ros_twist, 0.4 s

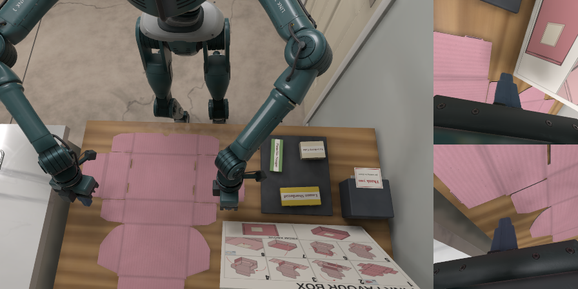R 628 -231 58, 36 1 -93, 16 99 7, 0. L 621 195 55, 36 0 -93, 93 1 36, 0. Base. Camera 724 187 920, -32 -4 -95, -5 100 -3

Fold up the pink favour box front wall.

right_twist: {linear: {x: -0.005, y: -0.015, z: -0.048}, angular: {x: 0.00, y: 0.00, z: 0.00}}
right_gripper: {position: 0.000}
left_twist: {linear: {x: -0.001, y: 0.001, z: -0.048}, angular: {x: 0.00, y: 0.00, z: 0.00}}
left_gripper: {position: 0.000}
cmd_vel: {linear: {x: 0.000, y: 0.000}, angular: {z: 0.000}}
